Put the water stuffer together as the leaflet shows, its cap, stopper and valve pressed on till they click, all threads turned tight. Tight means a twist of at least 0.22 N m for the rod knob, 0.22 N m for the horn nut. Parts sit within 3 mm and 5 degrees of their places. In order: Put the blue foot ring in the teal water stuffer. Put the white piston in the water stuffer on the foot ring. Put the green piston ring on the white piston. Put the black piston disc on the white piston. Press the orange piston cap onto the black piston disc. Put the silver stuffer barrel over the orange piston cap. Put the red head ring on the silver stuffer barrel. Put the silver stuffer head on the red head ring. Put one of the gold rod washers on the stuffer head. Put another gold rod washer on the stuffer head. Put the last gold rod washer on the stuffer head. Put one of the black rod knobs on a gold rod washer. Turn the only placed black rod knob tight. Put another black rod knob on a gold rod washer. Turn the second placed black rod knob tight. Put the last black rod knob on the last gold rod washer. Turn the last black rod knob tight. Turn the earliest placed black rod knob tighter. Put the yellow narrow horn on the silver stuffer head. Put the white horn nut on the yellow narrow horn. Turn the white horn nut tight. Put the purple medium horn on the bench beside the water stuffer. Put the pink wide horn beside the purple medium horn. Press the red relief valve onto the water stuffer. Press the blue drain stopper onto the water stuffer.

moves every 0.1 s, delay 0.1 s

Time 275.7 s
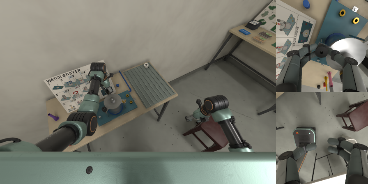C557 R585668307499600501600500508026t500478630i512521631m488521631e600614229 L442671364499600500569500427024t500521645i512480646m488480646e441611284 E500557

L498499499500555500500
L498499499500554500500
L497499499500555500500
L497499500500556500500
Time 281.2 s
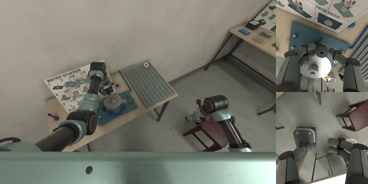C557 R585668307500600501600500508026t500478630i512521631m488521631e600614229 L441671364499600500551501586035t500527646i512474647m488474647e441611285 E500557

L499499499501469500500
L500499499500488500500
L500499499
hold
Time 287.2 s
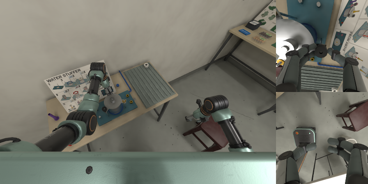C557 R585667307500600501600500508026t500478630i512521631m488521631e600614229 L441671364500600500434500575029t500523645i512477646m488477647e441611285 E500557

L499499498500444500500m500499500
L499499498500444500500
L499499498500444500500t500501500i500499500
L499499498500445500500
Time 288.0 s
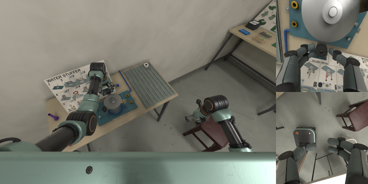C557 R585668307500600501600500508026t500478630i512521631m488521631e600614229 L441671364500600500431500428035t500526646i512475647m488474647e441611284 E500557

L500499499500446500500
L500499499500458500500
L500499499500474500500
L500499499500487500500
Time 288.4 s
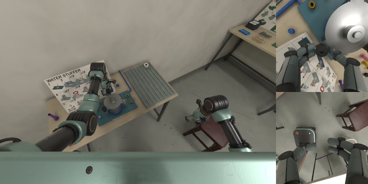C557 R585668307500600501600500508026t500478630i512521631m488521631e600614229 L441671364499600500503500400035t500527646i512475647m488474647e441611284 E500557

hold
hold
L500499499501503499500t500496500i500504500m500505500
L499499499501505499500t500495500i500505500
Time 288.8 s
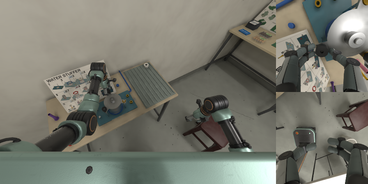C557 R585668307500600501600500508026t500478630i512521631m488521631e600614229 L442671364499600500510500401035t500527646i512475647m488474647e441611284 E500557

L499499498500506500500t500495500i500505500m500505500
L499499499500508500500t500499500i500505500m500506500
L499499499500510500500t500501500i500502500m500501500
L499499499500512500500t500494498i500503499m500504498
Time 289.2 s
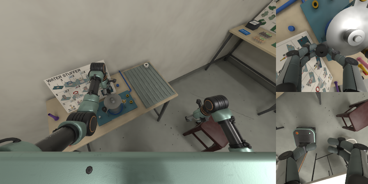C557 R585668307500600501600500508026t500478630i512521631m488521631e600614229 L442671364500600500499500400027t500524646i512479647m488480647e441611284 E500557

L499499499500516500500t500487496i500507498m500507497
L499499499500519500500t500483494i500510496m500510496
L499499499500524500500
L500499499500527500500i500512496
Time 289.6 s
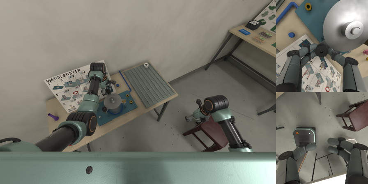C557 R585667307500600501600500508026t500478630i512521631m488521631e600614229 L441671364500600500478500402024t500521645i512479647m488481646e441611284 E500557

L501499499500529500500i500513496m500508498
L501499498500529500500t500488496i500514496
L501499498500522500500
L501499497500514500500
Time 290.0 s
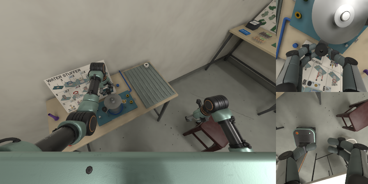C557 R585667307500600500600500508026t500478630i512521631m488521631e600614228 L441671364500600500437500422022t500520645i512478647m488483646e441611284 E500557

L501499497500511500500
L502499497499510500500
L502499497499510500500i500516495m500505499
L500499498500499500500
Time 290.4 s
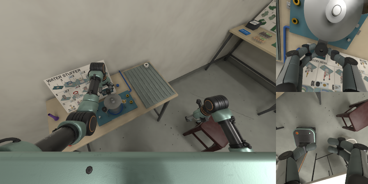C557 R585667307500600501600500508026t500478630i512521631m488521631e600614228 L441671364499600500427500431023t500520645i512477647m488484646e441611284 E500557

hold
hold
hold
hold
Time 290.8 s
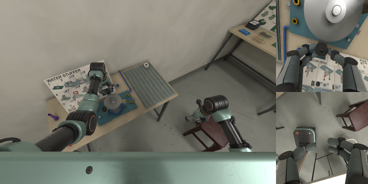C557 R585667307500600501600500508026t500478630i512521631m488521631e600614228 L441671364499600500428500430023t500520645i512478647m488484646e441611284 E500557

L500499498500505500500
L500499498500508500500
L500499498500506500500
hold
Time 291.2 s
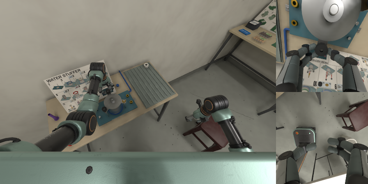C557 R585668307500600501600500508026t500478630i512521631m488521631e600614228 L441671364499600500424500436023t500521645i512477647m488484646e441611284 E500557

hold
L500498498t500490497i500512496m500503499
Lt500497499i500504499m500501500
L500497498t500501500i500499500m500499500
L500494498t500502500i500498500m500498500
L498481496t500503500i500497500m500497500
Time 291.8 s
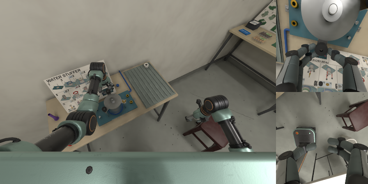C557 R585667307500600501600500508026t500478630i512521631m488521631e600614228 L441671364499600500423500436026t500522645i512475647m488483647e441611284 E500557

L493469493500499500500t500504500i500497500m500496500
L478475484500497500500t500506500i500495499m500490499
L463487476500494500500i500498499m500491500
L456502470500493499500m500494500
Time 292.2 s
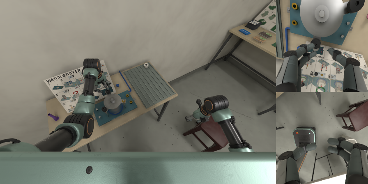C557 R585668307499600501600501508026t500478630i512521631m488521631e600614229 L435661360499600501425500434037t500527645i512471647m488475646e437613281 E500557

L454510469500492499500
L455514469499492500500
L455514469499493500500
L455514469500493500500
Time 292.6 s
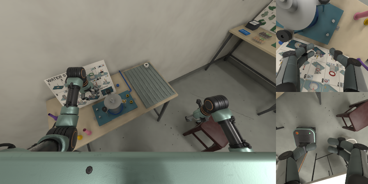C557 R585667307500600501600500508026t500478630i512521631m488521631e601614229 L416666347500600500433500426040t500529645i512471646m488472647e422617269 E500557

L456513469500492500500
L457513469500492500500
L456514470500493500500
L456514470500493500500
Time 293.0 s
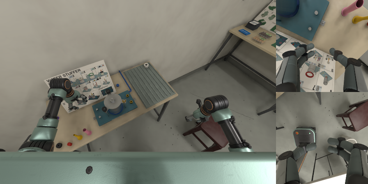C557 R585667307500600501600500508026t500478630i512521631m488521631e600614229 L396672334500600500442500418040t500529645i512471646m488472647e404616256 E500557

L456514469500492500500
L457513470500492500500
L456513469500493500500
L457513469500493500500
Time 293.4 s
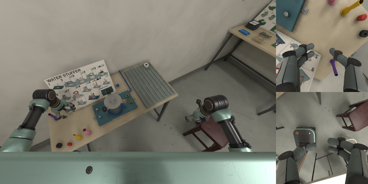C557 R585667308500600501600500508026t500478630i512521631m488521631e600614229 L375679319500600500453500412040t500529645i512471646m488472647e386605241 E500557

L457513470500492500500
L456514469500492500500
L456514469500493500500
L456513469500493500500
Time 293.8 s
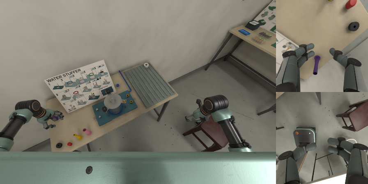C557 R585667308500600501600500508026t500478630i512521631m488521631e600614229 L358685307500600500462500407040t500529645i512471646m488472647e379599237 E500557

L458512471500493500500
L466510475500494500500
L475507481500495501500
L485504489
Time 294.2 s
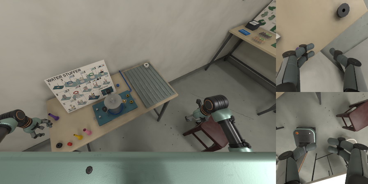C557 R586667308500600501600500508026t500478630i512521631m488521631e601614229 L341690296501600500472500404040t500529645i512471646m488472647e375594235 E500557

L493502494
hold
hold
hold
hold
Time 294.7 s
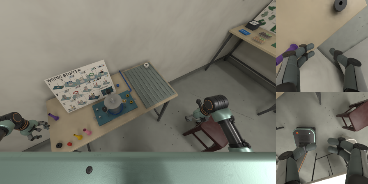C557 R585667308500600501600500508026t500478630i512521631m488521631e600614229 L338691294500600500473500404040t500529645i512471646m488472647e375594235 E500557

hold
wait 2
B497497499
L501498499 B489488498
B478477497
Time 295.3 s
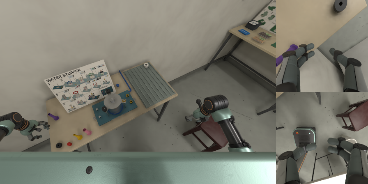C557 R586667307500600500600500508026t500478630i512521631m488521631e601614229 L339692293500600499473499404040t500529645i512471646m488472647e376594235 E500557

B469467495
B464462494
B464462494
B470468495
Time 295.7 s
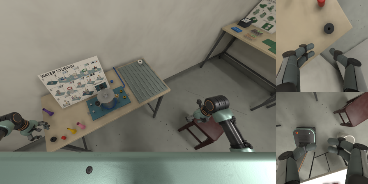C557 R586667307500600501600500508026t500478630i512521631m488521631e599614231 L339691293500600500473500404040t500529645i512471646m488472647e372593236 E500557

B478477496
L496505505500499499500 B490489498
hold
hold
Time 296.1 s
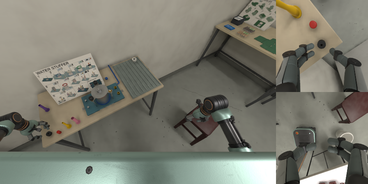C557 R585667308499600501600501508026t500478630i512521631m488521631e599615231 L338691295500600500474500403040t500529645i512471646m488472647e374594236 E500557

hold
hold
hold
hold
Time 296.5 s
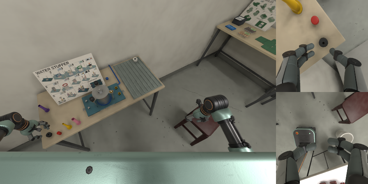C557 R586667307500600500600500508026t500478630i512521631m488521631e601614229 L339692294500600500474500403040t500529645i512471646m488472647e376594234 E500557

hold
hold
hold
L499507498
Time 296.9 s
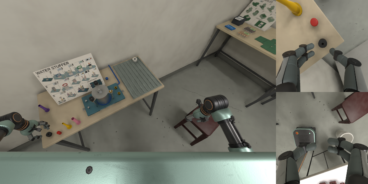C557 R586667308500600501600500508026t500478630i512521631m488521631e600614229 L339691294500600500474500403040t500529645i512471646m488472647e375594235 E500557

L499512496500499500500
L499510497
L500505499
L500502499
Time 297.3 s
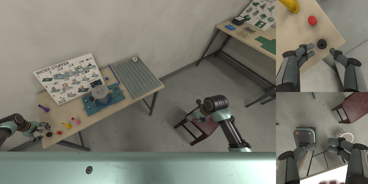C557 R585667308500600501600500508026t500478630i512521631m488521631e600614229 L338695293500600500475500403040t500529645i512471646m488472647e377597237 E500557

hold
hold
hold
L502508498
L502517498
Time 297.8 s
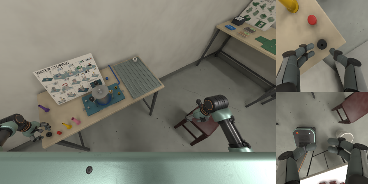C557 R585667308500600501600500508026t500478630i512521631m488521631e600614229 L338696293500600500475500403040t500529645i512471646m488472647e378597237 E500557

L503520499
L501515500501500501500
L501510500
L500505499
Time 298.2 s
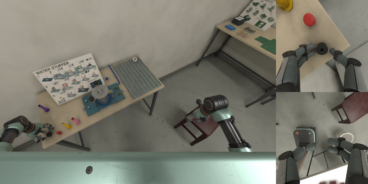C557 R585667308500600501600500508026t500478630i512521631m488521631e600614229 L338704293500600500475500403040t500529645i512471646m488472647e382602243 E500557

L500501498
hold
hold
hold
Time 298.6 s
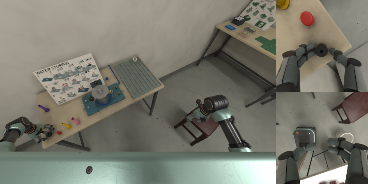C557 R585667308500600501600500508026t500478630i512521631m488521631e600614229 L338705293500600501475500403040t500529645i512471646m488472647e383602243 E500557

Lt500495500i500504500m500505500
hold
Lt500495500i500504500m500505500
Lt500495500i500504500m500505500
Lt500495500i500504500m500505500
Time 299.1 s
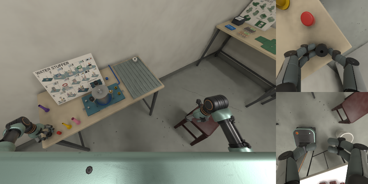C557 R585667308500600501600500508026t500478630i512521631m488521631e600614229 L338705293500600500475500403030t500524645i512475646m488477646e383602243 E500557

Lt500495500i500504500m500505500
Lt500498499i500501499m500502499
Lt500492497i500506498m500506498
Lt500486494i500510497m500510496
